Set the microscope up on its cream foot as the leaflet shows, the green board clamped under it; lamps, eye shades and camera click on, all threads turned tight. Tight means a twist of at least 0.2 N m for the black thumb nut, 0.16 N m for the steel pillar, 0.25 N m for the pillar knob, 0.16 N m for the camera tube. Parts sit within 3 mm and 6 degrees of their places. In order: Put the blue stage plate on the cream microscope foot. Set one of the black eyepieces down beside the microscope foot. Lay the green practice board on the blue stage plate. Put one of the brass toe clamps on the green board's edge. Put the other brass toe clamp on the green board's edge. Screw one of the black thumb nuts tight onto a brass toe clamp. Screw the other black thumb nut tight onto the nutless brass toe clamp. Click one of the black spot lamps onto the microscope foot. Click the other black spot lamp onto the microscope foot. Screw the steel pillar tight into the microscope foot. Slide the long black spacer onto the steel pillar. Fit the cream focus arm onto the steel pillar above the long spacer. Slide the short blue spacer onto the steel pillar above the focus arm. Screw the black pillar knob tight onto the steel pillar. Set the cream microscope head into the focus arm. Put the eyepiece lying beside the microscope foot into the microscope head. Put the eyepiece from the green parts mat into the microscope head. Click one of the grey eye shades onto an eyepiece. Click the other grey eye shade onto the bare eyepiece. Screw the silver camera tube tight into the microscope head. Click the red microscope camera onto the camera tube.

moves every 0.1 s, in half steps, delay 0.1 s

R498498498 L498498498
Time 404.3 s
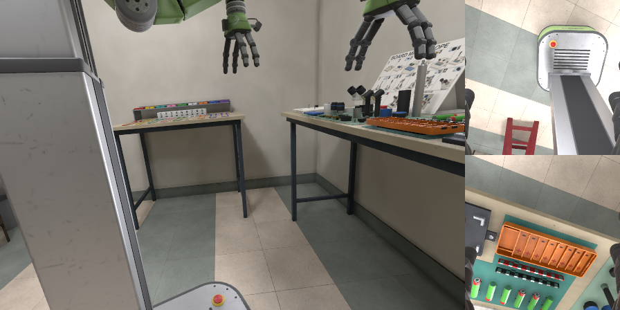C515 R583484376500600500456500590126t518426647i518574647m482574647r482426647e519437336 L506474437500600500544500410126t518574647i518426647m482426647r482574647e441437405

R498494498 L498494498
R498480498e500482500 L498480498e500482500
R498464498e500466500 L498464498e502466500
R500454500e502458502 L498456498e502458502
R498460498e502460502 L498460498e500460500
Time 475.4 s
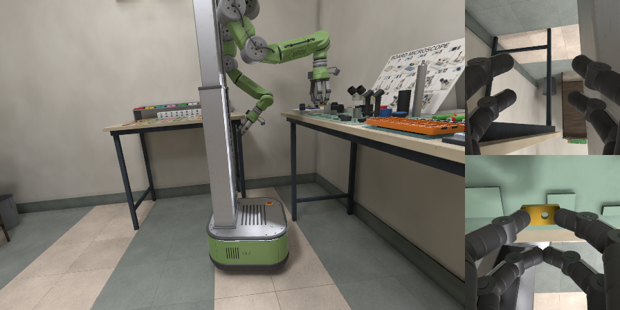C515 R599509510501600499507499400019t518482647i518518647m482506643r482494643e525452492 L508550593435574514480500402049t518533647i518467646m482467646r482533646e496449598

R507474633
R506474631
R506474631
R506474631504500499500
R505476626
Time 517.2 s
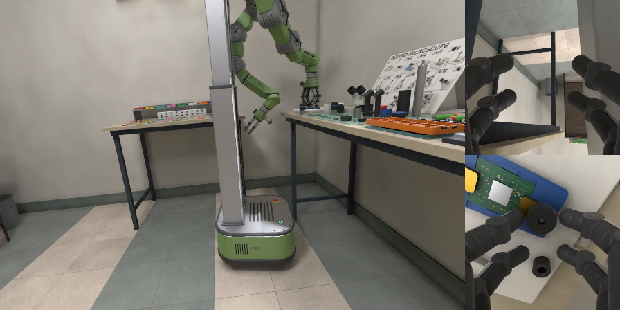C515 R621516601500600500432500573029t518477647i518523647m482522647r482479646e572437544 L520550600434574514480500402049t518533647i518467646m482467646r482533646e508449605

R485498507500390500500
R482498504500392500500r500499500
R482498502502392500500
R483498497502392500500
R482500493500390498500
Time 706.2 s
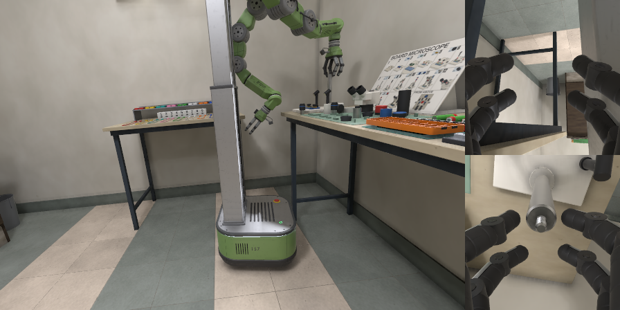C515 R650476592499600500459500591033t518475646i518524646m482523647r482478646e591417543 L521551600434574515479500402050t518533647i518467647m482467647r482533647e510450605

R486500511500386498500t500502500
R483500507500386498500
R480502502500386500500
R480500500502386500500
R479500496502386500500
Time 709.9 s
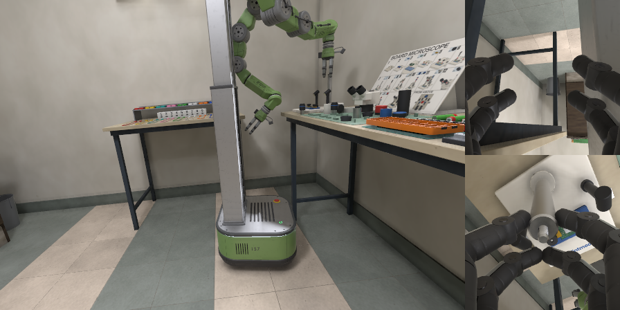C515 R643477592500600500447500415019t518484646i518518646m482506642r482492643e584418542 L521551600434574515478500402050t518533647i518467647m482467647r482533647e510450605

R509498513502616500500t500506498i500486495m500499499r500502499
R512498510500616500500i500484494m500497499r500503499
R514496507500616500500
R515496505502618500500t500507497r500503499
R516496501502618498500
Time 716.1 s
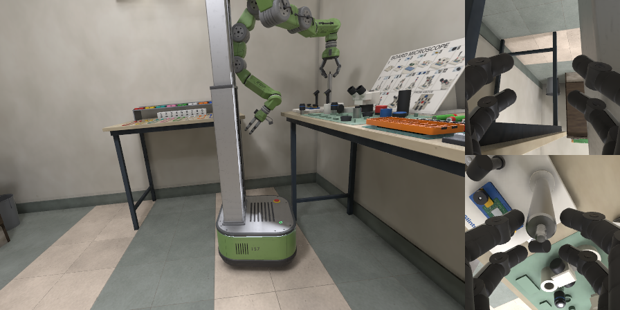C515 R644477586500600500590500457030t519477646i518523647m482523646r482477647e584415538 L521551600434574515479500402050t518533647i518467647m482467647r482533647e510450605

hold
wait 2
R497498496
R495498495
hold
hold
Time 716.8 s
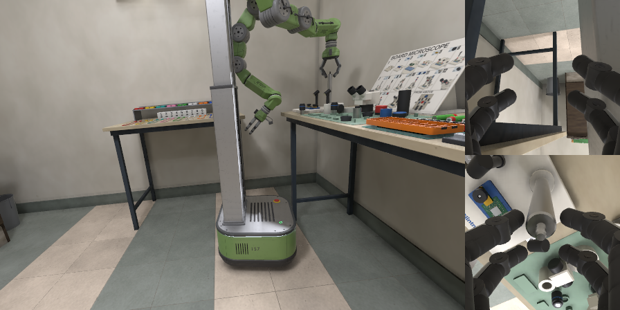C515 R644477586500600500590500457030t519477646i518523647m482523646r482477647e583415537 L521551600434574515479500402050t518533647i518467647m482467647r482533647e510450605

hold
Rt500504500i500494500m500495500r500505500
hold
Rt500504500i500494500r500505500
Rt500501500i500497499m500499500
Rt500504499i500492497m500494498r500506498
Rt500508497i500487495m500489496r500511496
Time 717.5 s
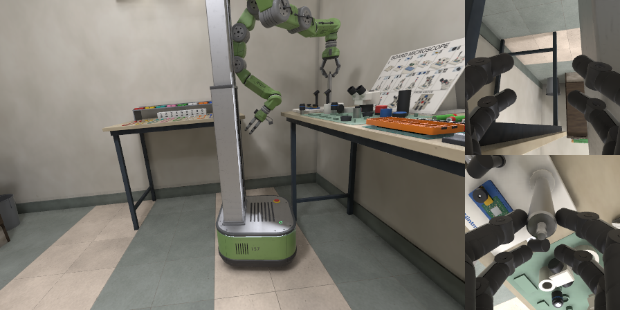C515 R644477586500600500590500457022t519480647i518519647m482519646r482482647e583415537 L521551600434574515479500402050t518533647i518467647m482467647r482533647e510450605

Rt500510496i500485494m500487495r500513495
Rt500511496i500484494m500489496r500511496
R494498501500526500500m500494498
R489498506500574500500
R486498511500606500500
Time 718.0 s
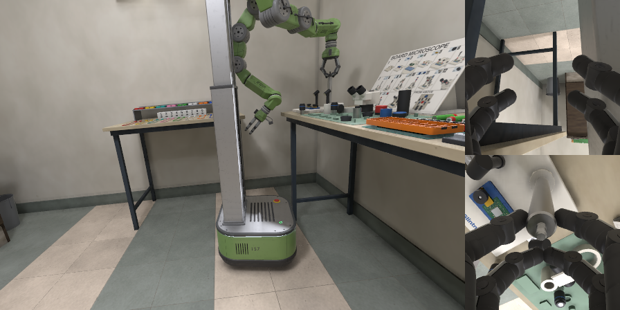C515 R644477586500600500587500451020t519482646i518517646m482507642r482494643e583416537 L521551600434574515479500402050t518533647i518467647m482467647r482533647e510450605

R487498515500616500500
R489498518500618500500
R494498520500618498500m500497499r500502499
R498498521500616498500
R502498520502618500500t500508498i500485495m500499500r500501500
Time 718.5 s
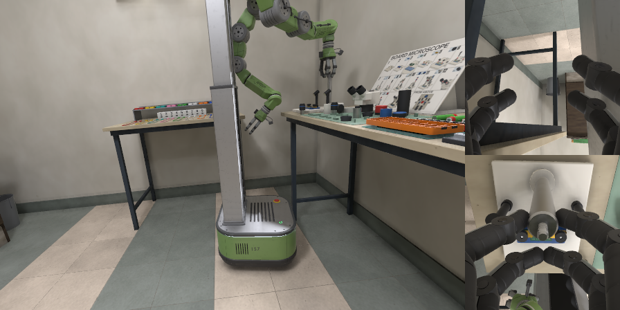C515 R642477590500600500501500400019t519483646i518518647m482507642r482494643e583419540 L521551600434574515479500402050t518533647i518467647m482467647r482533647e510450605

R506498519502618500500t500507498i500485495r500501500
R509498516500618500500t500506498i500486495m500500501r500499500
R513498514500616500500t500504498i500488496m500502500r500498500
R515498511502616498500t500503499i500490497m500504501r500496501
R516498509502616498500t500501500i500492498m500505502r500495502
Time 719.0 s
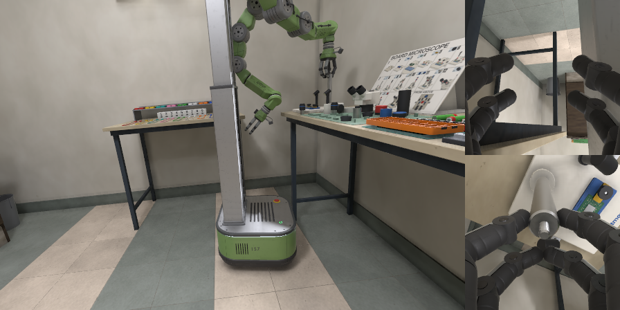C515 R644478594500600499411499454020t519483646i518519647m482508643r482493643e586418544 L521551600434574515479500402050t518533647i518467647m482467647r482533647e510450605

R519496504502618500500t500503499i500490497m500502501r500498501
R520498496500618500500t500506498i500486495m500497499r500503499
R518498490500618500500i500487496m500497499
R516498487500616498500t500507498m500497499
R511498482500618498500i500489497m500499500r500501500
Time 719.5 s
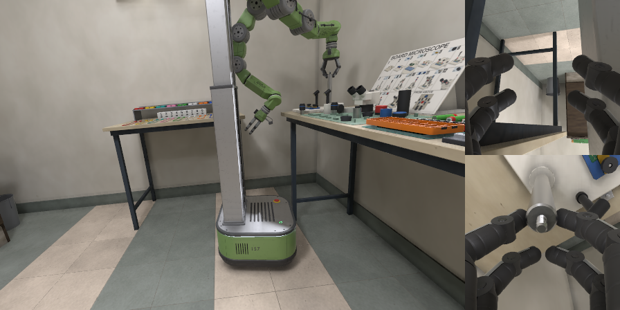C515 R649478594499600500418500557019t519482647i518517647m482509644r482492643e590416545 L521551600434574515479500402050t518533647i518467647m482467647r482533647e510450605

R506498480502618500500t500506498i500491497m500501500r500499501
R502498479502618500500t500506498i500493498m500503501r500497502
R498498480500618500500t500505499i500495499m500504502r500496502
R494498481500618500500t500504499i500496499m500504502r500496502
R488500482500618500500i500497499m500504501r500496501
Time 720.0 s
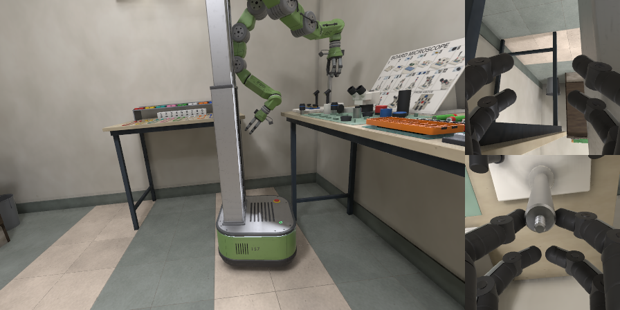C515 R651477589500600500513500599020t519481647i518517647m482511644r482490645e590419542 L521551600434574515479500402050t518533647i518467647m482467647r482533647e510450605

R485500485500618500500
R481500487500618500500t500505498i500498499m500503500r500497500
R478500492500616500500
R481500498500592500500t500507498i500496499m500498500r500502500
R490500500500546500500t500511497i500491497m500493498r500507498
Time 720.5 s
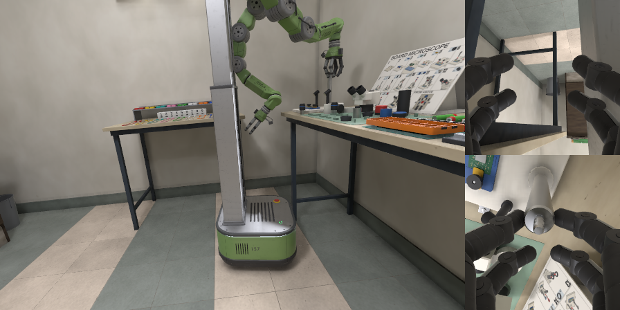C515 R648478585500600500597500526021t518480647i518517647m482515645r482486646e587427538 L521551600434574515479500402050t518533647i518467647m482467647r482533647e510450605

R496498501500512500500t500514495i500486495m500488496r500512495
Rt501512495m500491496r500509496
Rt501509496i500490496m500498499r500502499
R500498498500500500500t501508497i499491497m500502501r500498501
hold
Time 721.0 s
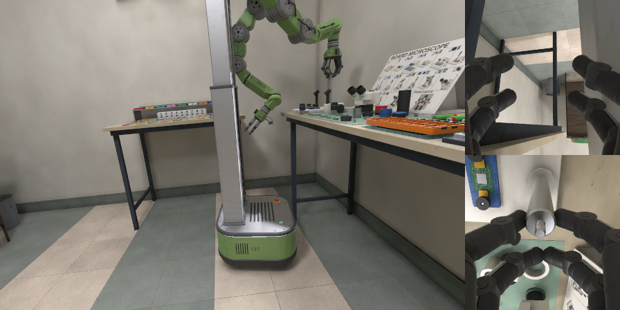C515 R647478585500600500599500514020t518481647i518517647m482508643r482493643e586427538 L521551600434574515479500402050t518533647i518467647m482467647r482533647e510450605

hold
hold
R498498498
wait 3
Rt500506498i499494498
Rt500502500i500498500
Rt500499500i500501500
Rt500499500i500501500m500502500r500498500
Rt500498499i500502499m500503500r500497500
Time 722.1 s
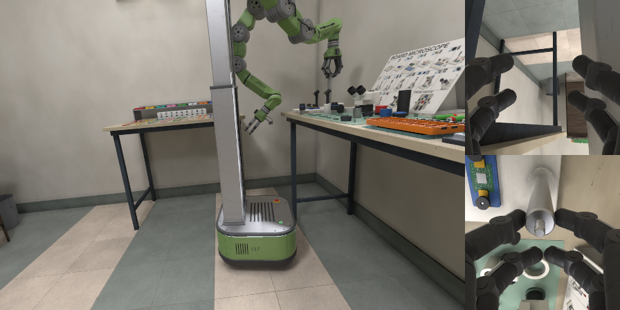C515 R647478585500600500599500514023t518479647i518518647m482509644r482492644e586427538 L521551600434574515479500402050t518533647i518467647m482467647r482533647e510450605

Rt500498499i500503499m500504500r500496500
Rt500496500i500505500m500508501r500492501
Rt500497500m500509502r500490502
Rt500500501m500509502r500491502
Rt500501500r500493502
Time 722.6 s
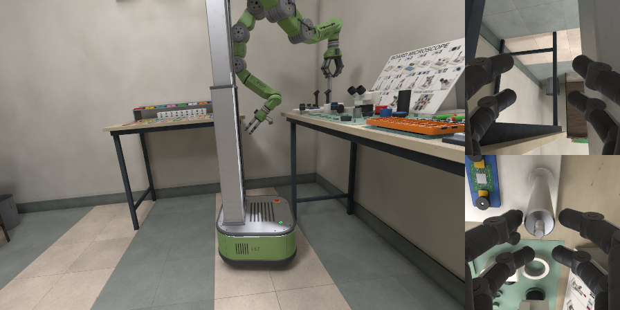C515 R647478585500600500599500514031t518475647i518523647m482519645r482482645e586427538 L521551600434574515479500402050t518533647i518467647m482467647r482533647e510450605

R498498498500498500500m500504501
R500498500500486500500
R504498501500468500500
R509498504500432500500r500499500
R514498507500402500500
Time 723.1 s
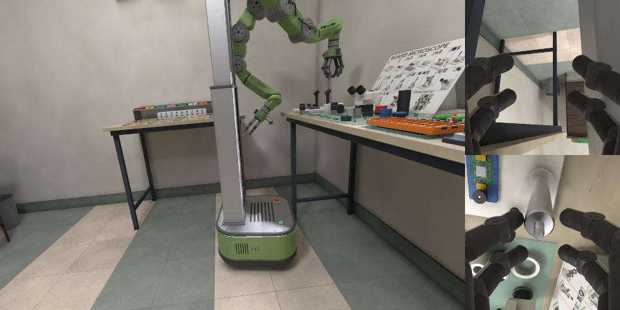C515 R648478585500600500595500531030t518477647i518523647m482522646r482478646e587426539 L521551600434574515479500402050t518533647i518467647m482467647r482533647e510450605

R512498510502388500500
R511498512502384500500
R505498515500384500500
R502498518500386500500
R497498517500386500500
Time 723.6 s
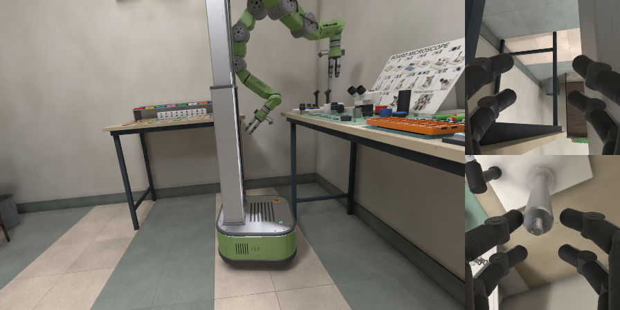C515 R651478590499600500510500599031t518476647i518523647m482523646r482477646e590419542 L521551600434574515479500402050t518533647i518467647m482467647r482533647e510450605

R495498515502384500500
R491498514502384500500
R486500513500386500500
R484498509500386498500
R483496507502384500500
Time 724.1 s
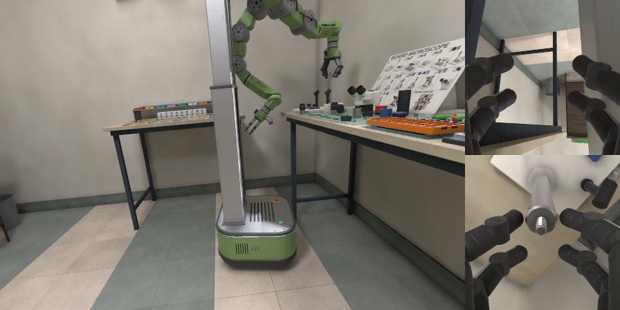C515 R649478594500600500424500565031t518476647i518523647m482523646r482477646e590416544 L521551600434574515479500402050t518533647i518467647m482467647r482533647e510450605

R480500502500384500500
R480498500500386500500
R479500496500386500500
R480498494500384500500
R484500489500384500500
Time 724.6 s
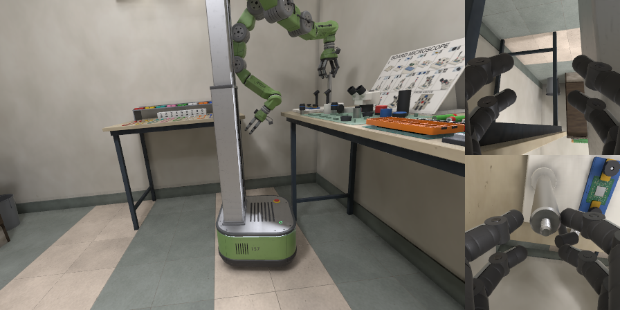C515 R645478594500600500407500464031t518476647i518523647m482523646r482477646e587418544 L521551600434574515479500402050t518533647i518467647m482467647r482533647e510450605

R485498487500386500500
R488498482500386500500
R490498482500384500500
R494500481500384500500
R498500482500386500500
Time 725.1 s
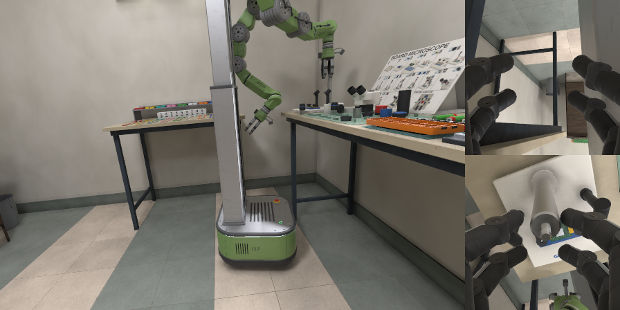C515 R642478590500600500498500400031t518476647i518524647m482523646r482477646e583420540 L521551600434574515479500402050t518533647i518467647m482467647r482533647e510450605

R502498481500386500500
R505498483498384500500
R509498484498384500500
R509498486500396500500
R507498493500438500500
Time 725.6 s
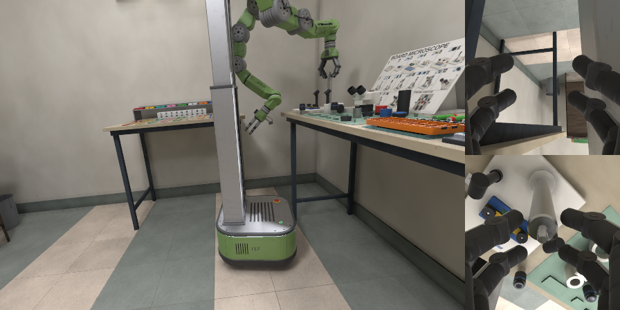C515 R644478586500600500585500447031t518476647i518524647m482523646r482477646e584416538 L521551600434574515479500402050t518533647i518467647m482467647r482533647e510450605

R499500496500478500500
R498498498
hold
Rt500504500i500496500m500497500r500503500
Rt500505500i500494500m500496500r500504500
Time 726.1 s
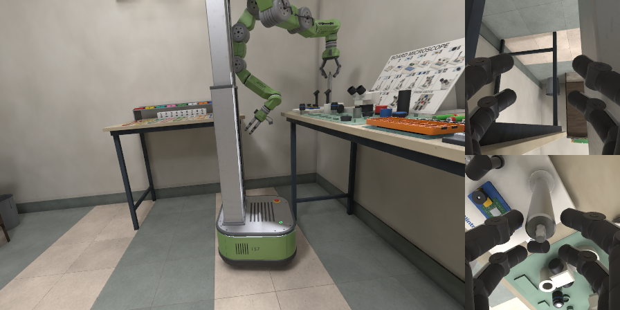C515 R644478586500600500590500456031t518477647i518523647m482523646r482477646e584416538 L521551600434574515479500402050t518533647i518467647m482467647r482533647e510450605

Rt500505500m500496500r500504500
Rt500504500i500496500m500496500r500504500
Rt500504498i500496498m500496499r500504499
Rt500507497i500491496m500492497r500508497
R498498498500512500500t500507497i500490496m500492497r500508497
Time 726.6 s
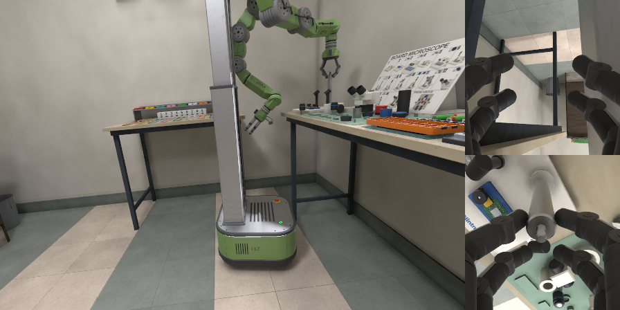C515 R644478586500600500590500456020t518481646i518518646m482515645r482484645e584416538 L521551600434574515479500402050t518533647i518467647m482467647r482533647e510450605

R493498504500554500500t500509497i500489496m500493497r500508497
R487498509500594500500
R486498513500614500500t500509497i500489496m500497499
R489498515500618500500t500509497i500487495m500496499r500503499
R493498516500618498500t500510497i500484495m500496499r500504499
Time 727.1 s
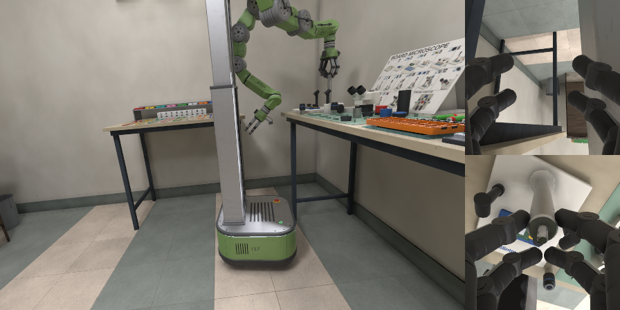C515 R642478589499600500530500405019t518483646i518518646m482508642r482492642e583419539 L521551600434574515479500402050t518533647i518467647m482467647r482533647e510450605

R495498517502616498500r500503499
R500498518502616500500t500509497i500485495
R504498518500618500500t500506497i500486495m500500501r500499500
R505498515500618500500t500504498i500489496m500503501r500497501
R509498514502618500500t500502499i500491497m500505502r500495502
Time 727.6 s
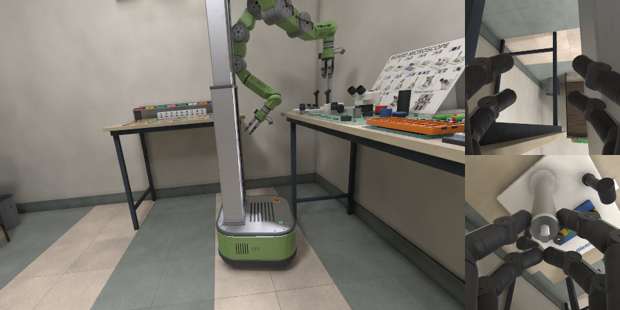C515 R643478592500600500437499422019t518484646i518519647m482507643r482493643e585419542 L521551600434574515479500402050t518533647i518467647m482467647r482533647e510450605

R513498512502616500500t500502499i500493498m500506502r500495502
R514498509500618500500t500503499i500490497m500502501r500498501
R515498505500618498500t500505498i500484495m500497499r500503499
R516498501500616498500t500508497i500482493m500493497r500506497
R515498495500616500500m500493497r500506497
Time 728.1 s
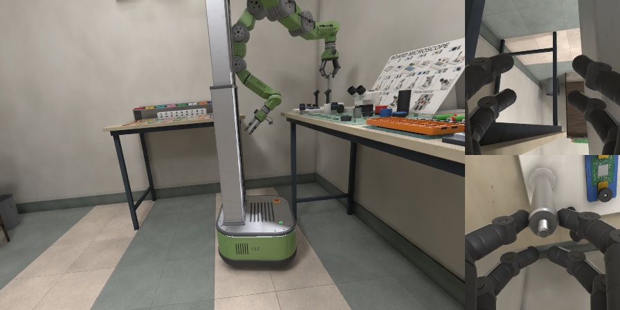C515 R647478594500600500402500520020t518483646i518519647m482510644r482490644e588418544 L521551600434574515479500402050t518533647i518467647m482467647r482533647e510450605

R514498491502618500500t500509497i500485494m500496498
R514498487502618498500i500486495m500499500r500501500
R509498484500618498500
R505498483500618500500
R503498483500618500500
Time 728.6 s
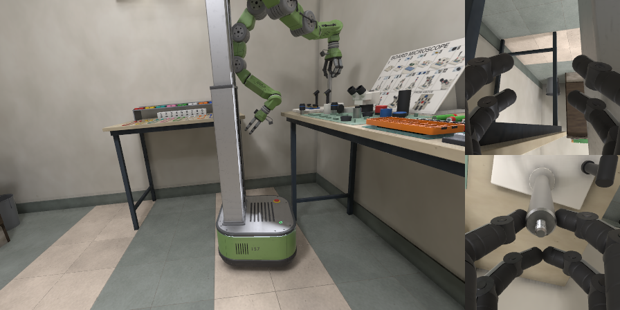C515 R650478591500600500472500596020t519482647i518517646m482507643r482493642e590418543 L521551600434574515479500402050t518533647i518467647m482467647r482533647e510450605

R498498482500618500500i500488496
R493498483502618500500t500510497i500490497m500500499r500500501
R489498484502616500500i500491497m500501500
R485498487500616500500i500492497r500499500
R484500491500618500500t500509497m500502501r500499500
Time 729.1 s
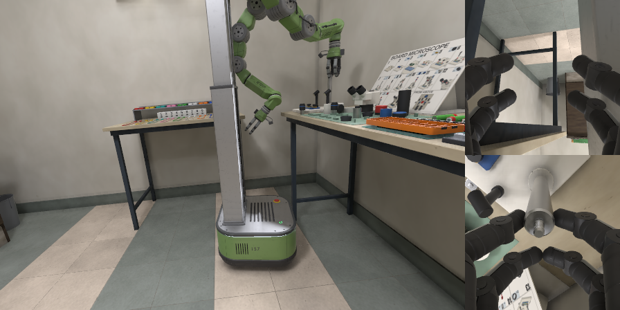C515 R649478586500600500572500569020t518480647i518516646m482508643r482492643e589423540 L521551600434574515479500402050t518533647i518467647m482467647r482533647e510450605

R483500495500608500500i500493497m500502501r500498500
R487498498500566500500i500494498m500502501r500498501
Ri500493497m500501500r500499500
R498500500500504500500t501510497i500491497m500499500r500501500
Rt501510496
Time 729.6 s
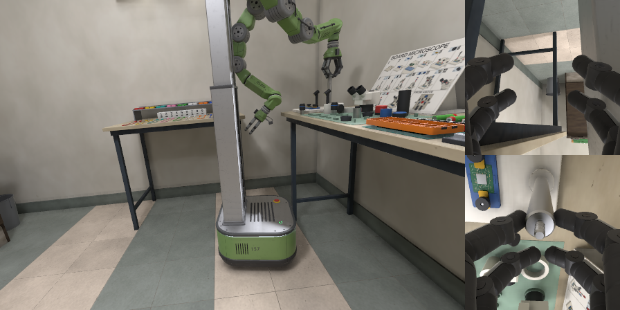C515 R647478585500600500599500514020t518481647i518517646m482509643r482490644e587427539 L521551600434574515479500402050t518533647i518467647m482467647r482533647e510450605

Ri499490496m500498499r500502499
R498498500500500500500
Ri499490497
Ri499490497
hold
Rt500508497i499492497
Rt500503499i500497499
Rt500499500i500501500r500499500
Rt500499500i500501500m500502500
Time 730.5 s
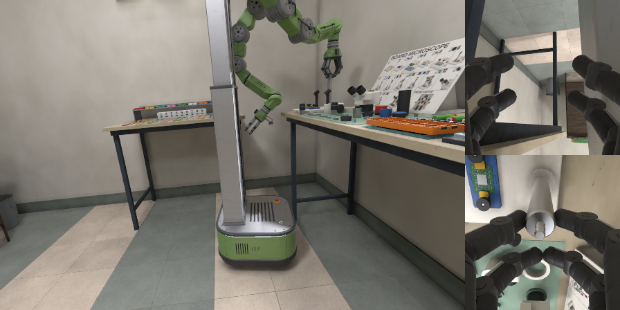C515 R647478585500600500599500513020t518481647i518517646m482508643r482492643e586427539 L521551600434574515479500402050t518533647i518467647m482467647r482533647e510450605

Rt500498500i500502500m500503500r500497500
Rt500498500i500502500
Rt500497500i500504500m500504501r500496501
Ri500503500
Rt500500499i500503500m500508502r500492502
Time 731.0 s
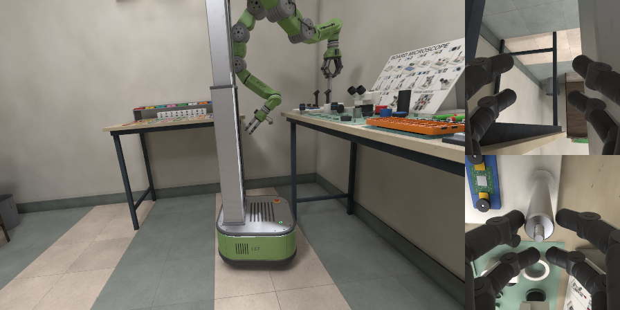C515 R647478586500600500599500514028t518476647i518521646m482511643r482489643e587427539 L521551600434574515479500402050t518533647i518467647m482467647r482533647e510450605

R497500496m500509502r500491502
R497500496500498500500t500501500m500508503r500492503
R500498500500488500500m500506502r500494502
R502498502500474500500
R507498503500442500500
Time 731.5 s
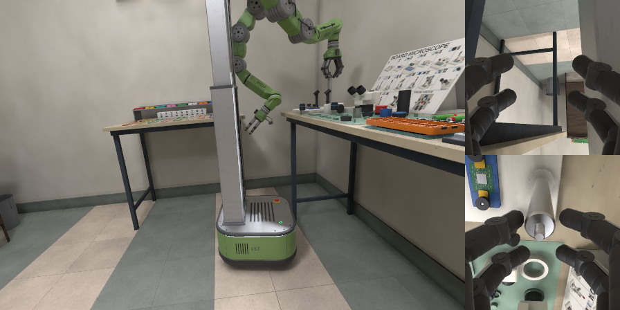C515 R647478586500600500598500520030t518477647i518523646m482521646r482479646e587426539 L521551600434574515479500402050t518533647i518467647m482467647r482533647e510450605

R511498504502412500500
R512496508502396500500
R510498510500392500500
R507498513500392498500
R503498514502392500500
